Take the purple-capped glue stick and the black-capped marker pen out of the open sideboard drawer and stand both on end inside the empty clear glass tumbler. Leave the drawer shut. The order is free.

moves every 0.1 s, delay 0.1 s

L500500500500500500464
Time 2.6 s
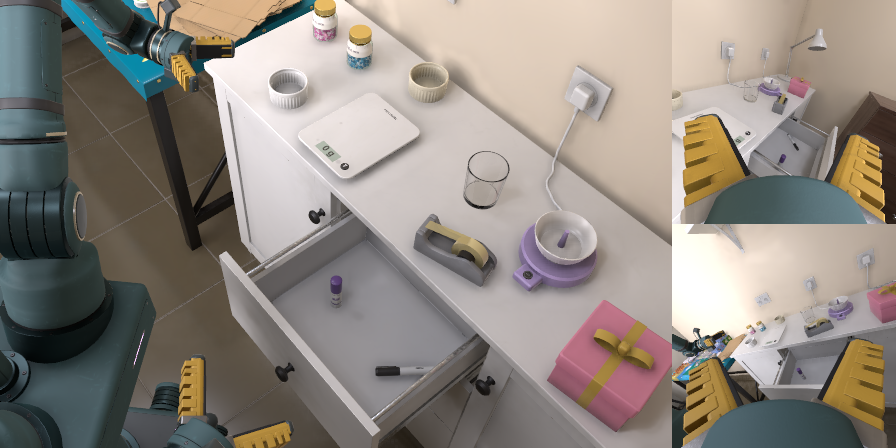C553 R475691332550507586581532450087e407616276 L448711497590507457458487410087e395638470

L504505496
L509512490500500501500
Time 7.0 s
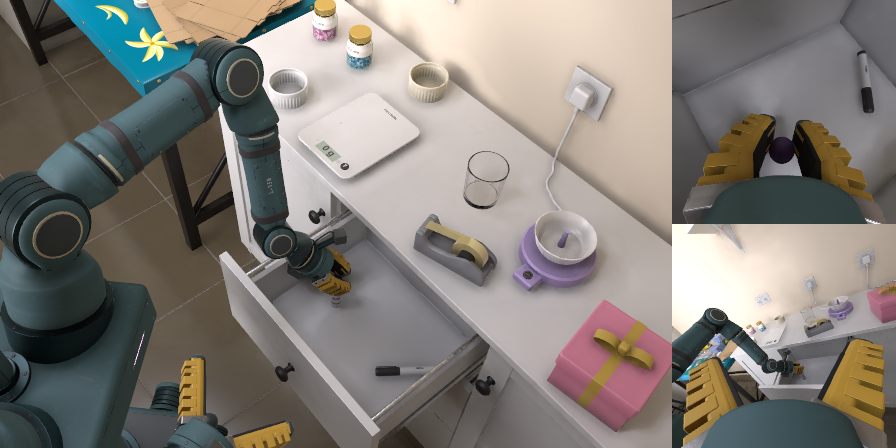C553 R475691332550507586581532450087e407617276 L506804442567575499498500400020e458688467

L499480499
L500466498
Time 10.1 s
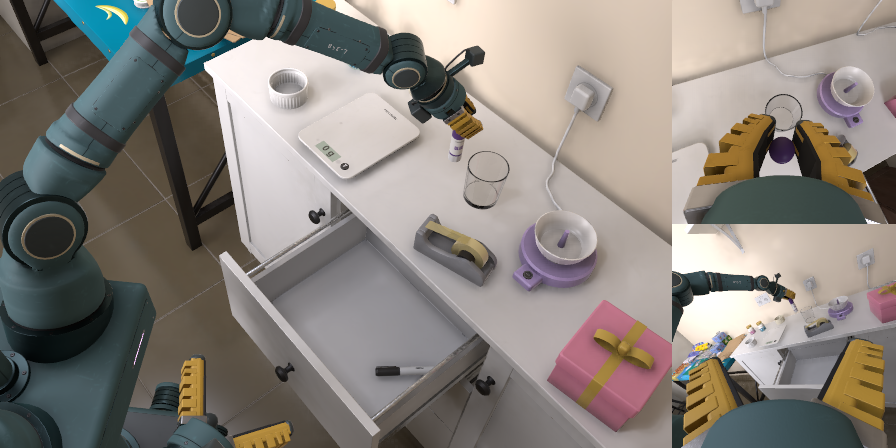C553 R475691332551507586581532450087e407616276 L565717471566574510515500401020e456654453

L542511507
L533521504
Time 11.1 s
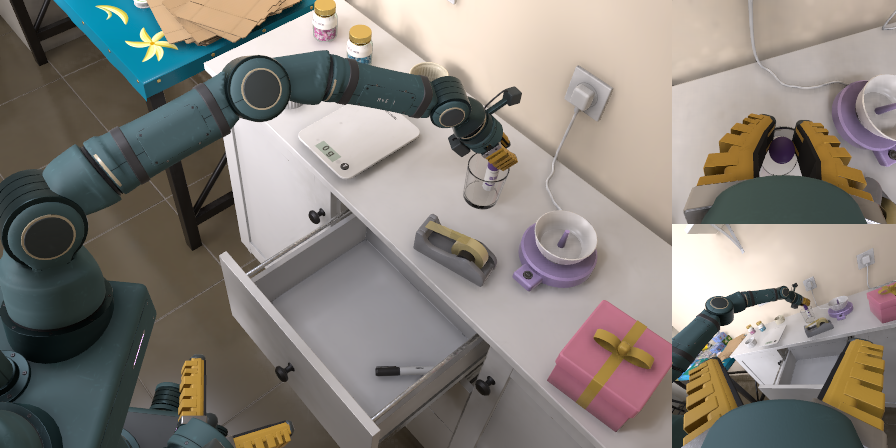C553 R475691332551507586581532450087e407616276 L582743474566574510516500401020e470683451

hold
hold
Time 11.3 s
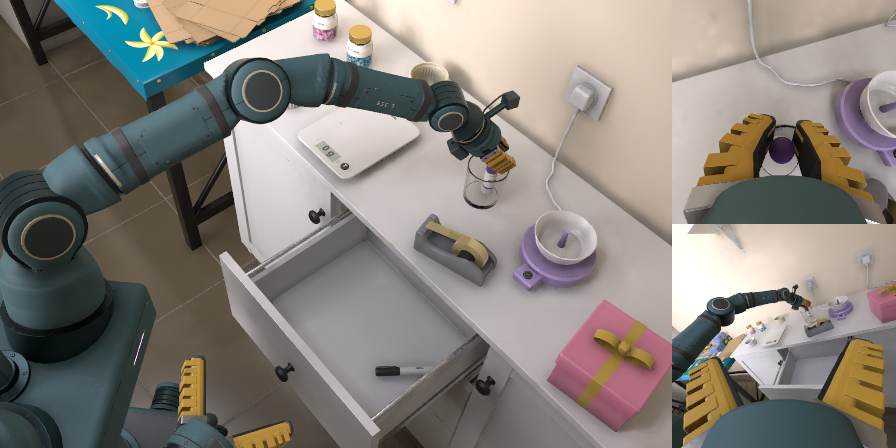C553 R475691332550507586581532450087e407616276 L582745474566574510516500401020e471683451

hold
L500500500500500501532
hold
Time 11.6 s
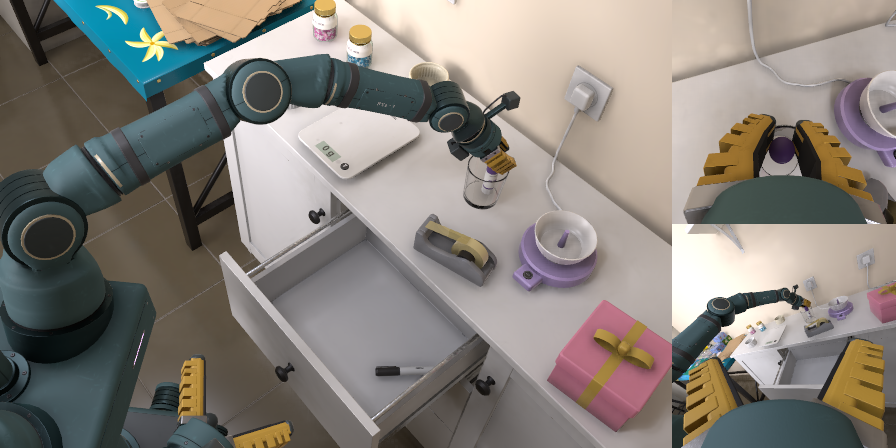C553 R475691332550507586581532450087e407616276 L582744474566574510516500401020e471683451

L500500500500500500500
hold
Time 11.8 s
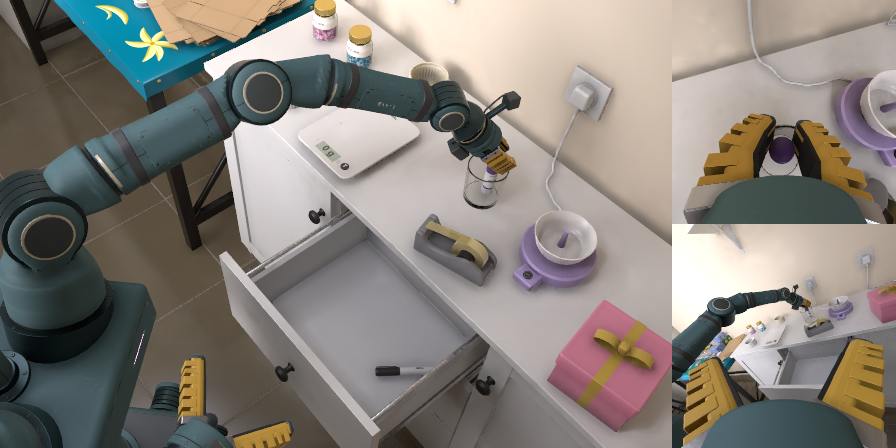C553 R475691332550507586581532450087e407616276 L582745474566575510516500401020e471684451

hold
hold
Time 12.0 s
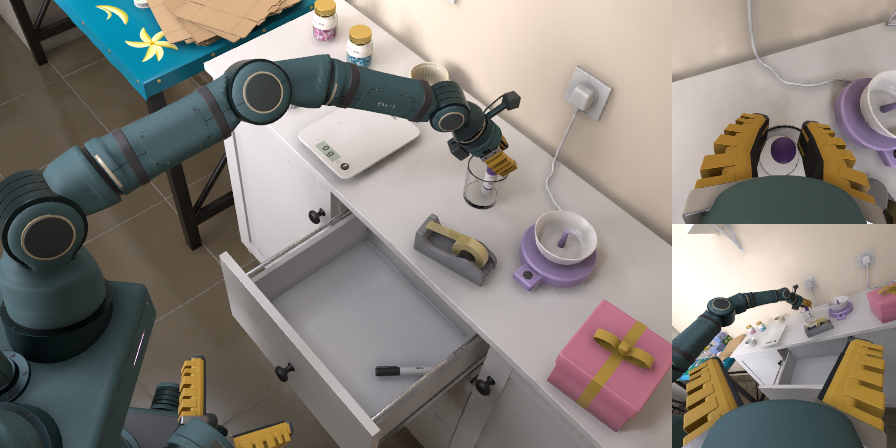C553 R475691332550507586581532450087e407616276 L582744474566575510516500401052e471684451

L496497499
L490491498
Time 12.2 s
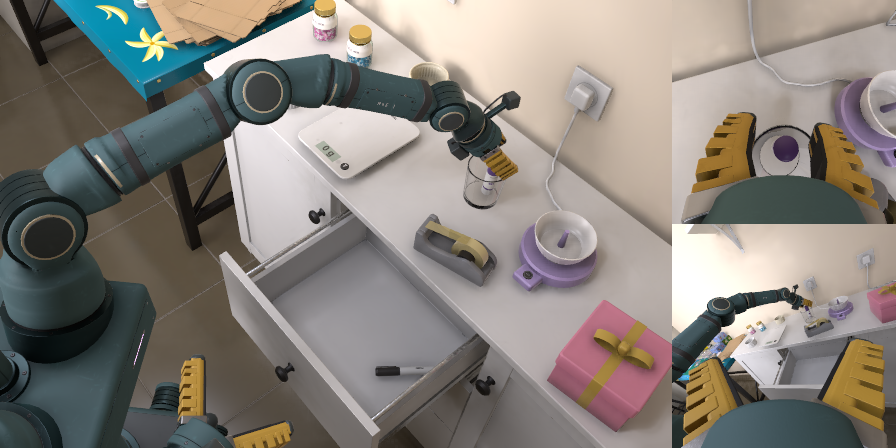C553 R475691332550507586581532450087e407616276 L582744474566575510516500401053e470682451

L479485496500500501500
L466482492501500503500
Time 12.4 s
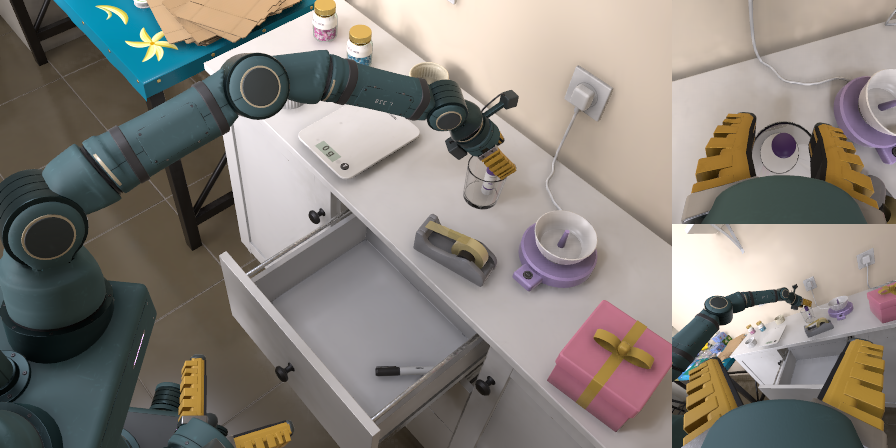C553 R475691332550507586581532450087e407616276 L579742473566575511516500401053e467675453

L457485487501500505500
L451490480501500508500e478445491
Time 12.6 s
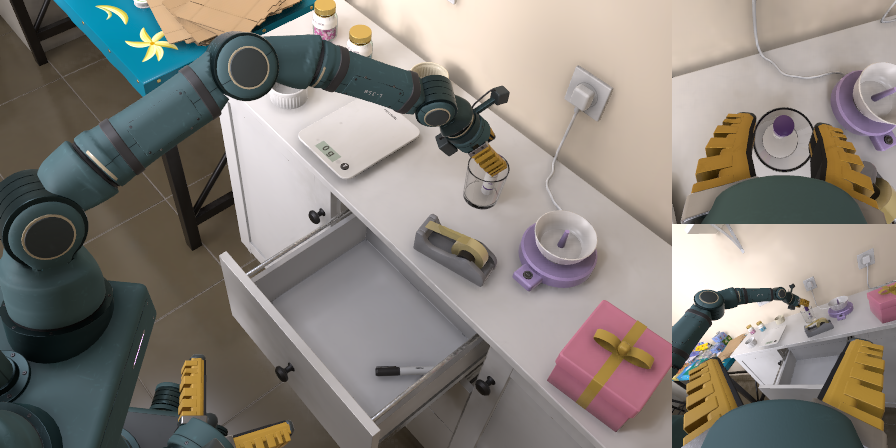C553 R475691332550507586581532450087e407616276 L571738471564576511516501401053e462664453

L450498474500500510500e483451483
L453504469501500511500e487460480
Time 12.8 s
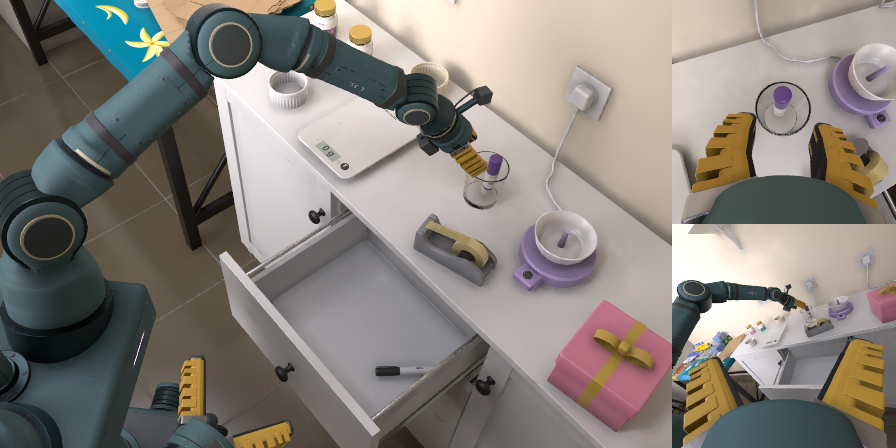C553 R475691332550507586581532450087e407616276 L560737467560579512516503401053e458653449

L456510465501500511500e492469477
L460513463501500511500e497475474
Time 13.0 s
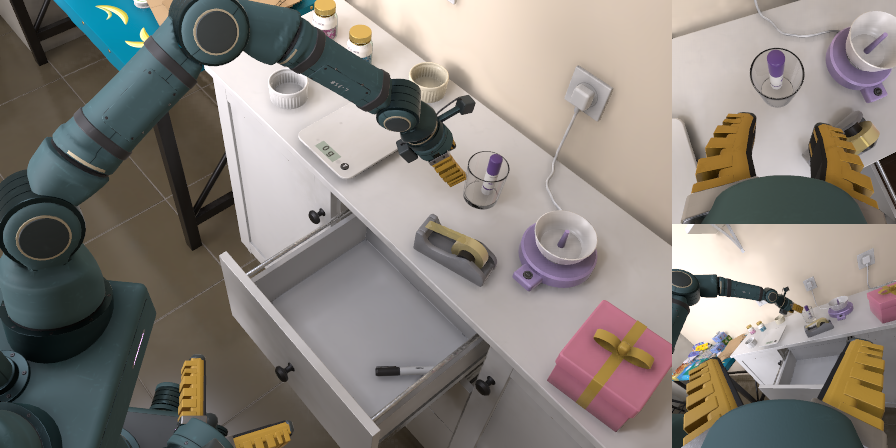C553 R475691332550507586581532450087e408616276 L551738460553584512515505401053e456646445

L462518461501500510500
L465522459501500508500
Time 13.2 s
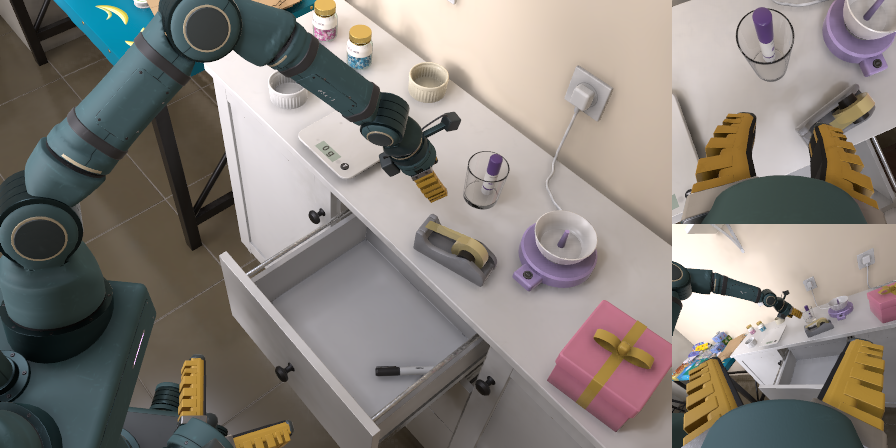C553 R475691332550507586581532450087e407616276 L542741452547587513515506401053e456641438

L471525461500500505500
L476527463500500503500
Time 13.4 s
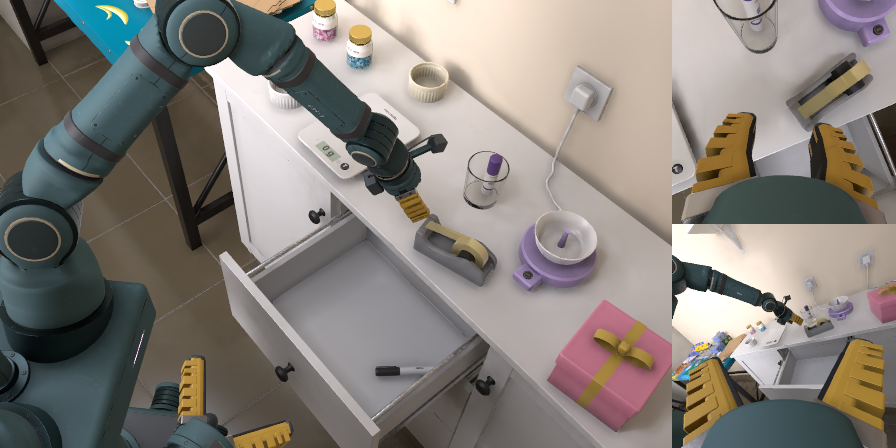C553 R475691332550507586581532450087e408616276 L535746444543589513515507401053e459639430

L480528465500500501500
L486527470500500499500
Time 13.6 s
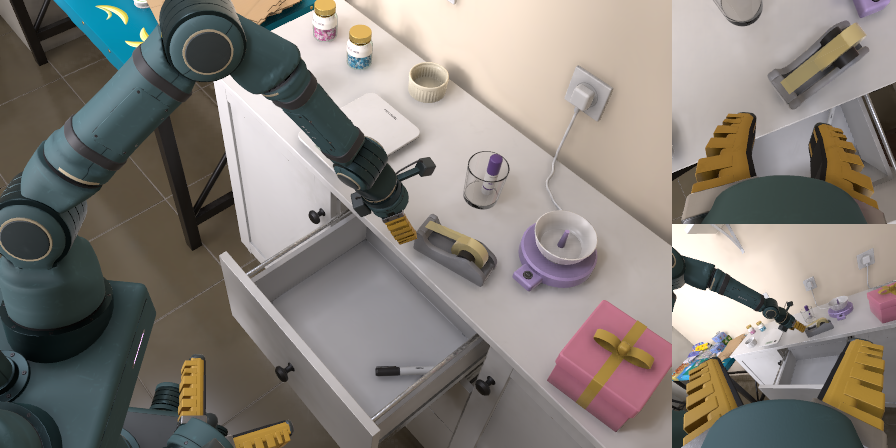C553 R475691332550507586581532450087e408616276 L530752436542590513515507401053e463639418

L489526474500500497500
L492526477500500496500
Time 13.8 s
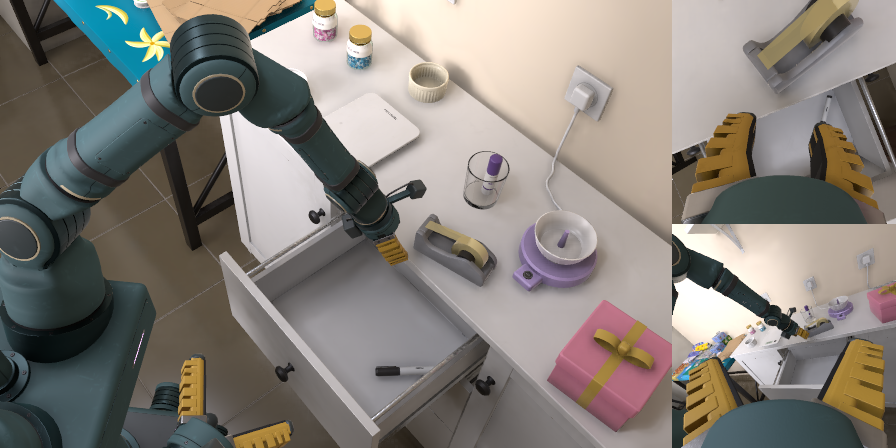C553 R475691332551507586581532450087e407616276 L527758430543589513515507401053e469643401

L495533474499500494500
L499541472499501493500
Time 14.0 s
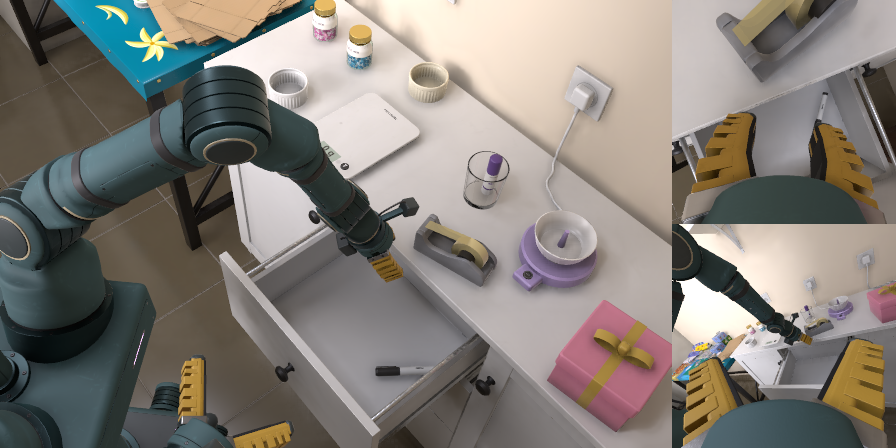C553 R475691332551507586581532450087e407616276 L526763424546588512515506401053e473650387

L502546471498505496500
L504548472497508498500
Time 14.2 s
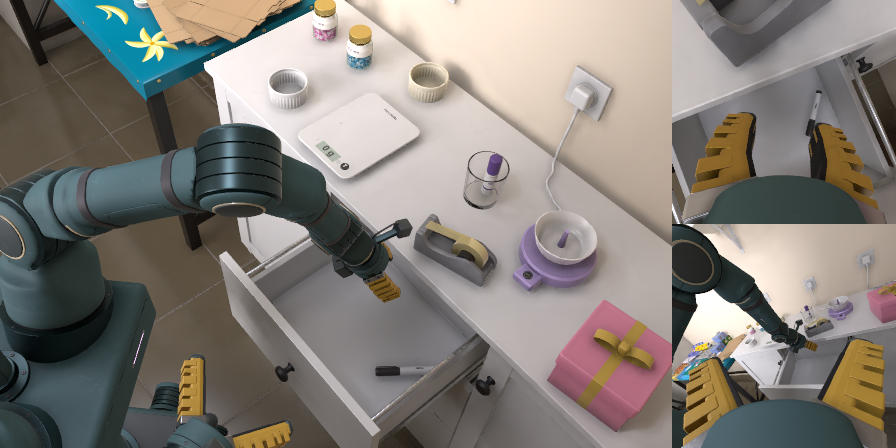C553 R475691332551507586581532450087e407616276 L526773418550586511514504401053e476661377

L505549474497507498500
L506549475498505496500
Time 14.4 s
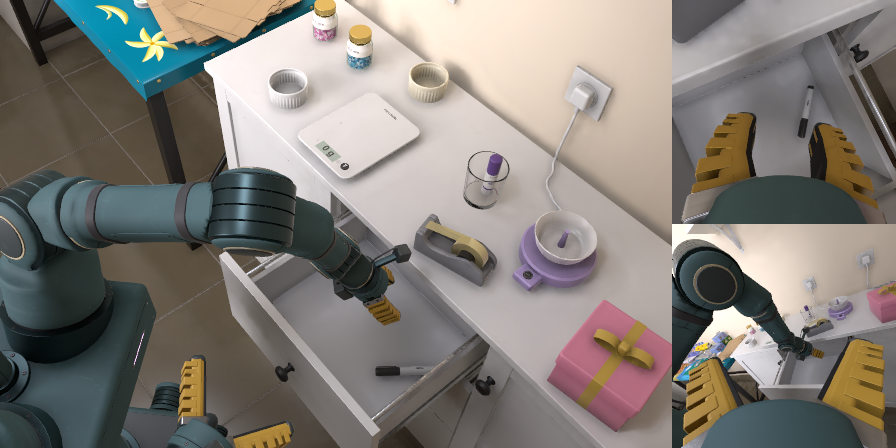C553 R475691332551507586581532450087e407616276 L527783412552585505508502400053e479671373

L508546476499503496500e503552474
L508541479500501496500e499546476
